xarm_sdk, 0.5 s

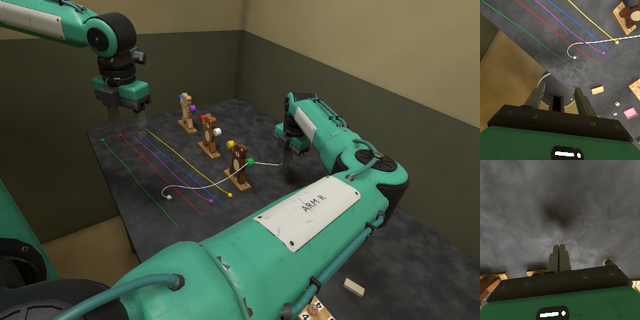R 770 -293 89, 3 1 -100, -53 -85 -3, 1. L 497 61 250, 0 -1 -100, -1 -100 1, 60. Camera 81 -345 596, 76 23 -61, 36 -93 10
right.set_servo_cartesian([769.6, -293.1, 89.3, -178.5, -1.1, -32.1])
right.set_gripper_position(8)
left.set_servo_cartesian([497.3, 61.3, 250.0, 179.5, 0.1, -0.7])
left.set_gripper_position(464)

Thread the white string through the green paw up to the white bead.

right.set_servo_cartesian([760.5, -415.0, 85.0, -177.4, -2.4, -49.1])
right.set_gripper_position(0)
left.set_servo_cartesian([496.8, 61.2, 249.9, 179.5, 0.1, -0.7])
